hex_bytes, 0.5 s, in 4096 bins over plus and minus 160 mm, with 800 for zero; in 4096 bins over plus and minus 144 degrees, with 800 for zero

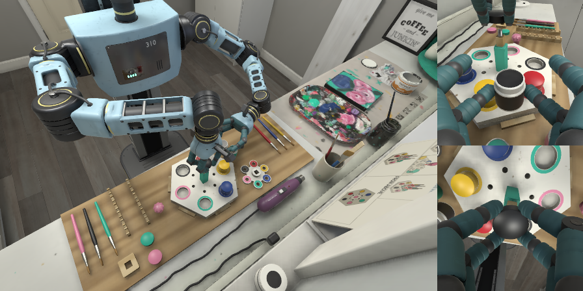R 3 568 345, 1 100 1, -65 1 -76, 14, tips 19 -14 130, 19 16 130, -19 15 130, -19 -14 130. L 62 601 445, -64 21 -74, -76 0 65, 78, tips 19 47 131, 19 -47 131, -19 -24 130, -19 23 130. Base. Camera 720, 6 81 58, 100 -7 0

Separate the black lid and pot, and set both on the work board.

9F7DB1AA27FE80586DFE98008008008008008008008008008008008005F2A6A5337B780080E4CF800800800800800800800800800800800800800800800
